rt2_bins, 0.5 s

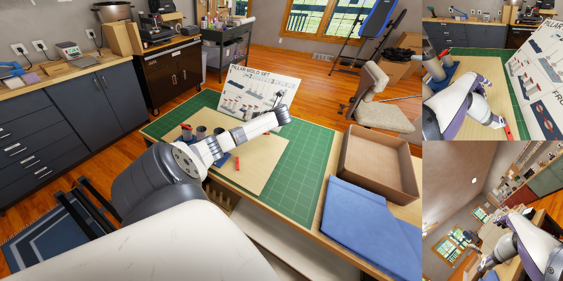R 472 -401 317, 60 80 3, 78 -60 18, 96, tips 15 -12 123, 21 106 124, 4 106 125, -13 107 122, -28 104 102. L 572 611 114, 45 44 -77, 70 -72 0, 58, tips 15 3 124, 15 -96 126, 6 -44 74, -10 -41 66, -21 -39 59. Base. Head 65 44. Camera 84 75 627, 30 65 -69, 91 -42 0

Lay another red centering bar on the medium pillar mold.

0 128 128 128 128 128 128 0 128 128 128 128 128 128 128 128 128 128 128 128 128 128 128 167 99 100 129 126 133 101 128 128 128 128 128 128 128 128 128 128 128 128 128 128 128 128 128 128 128 128
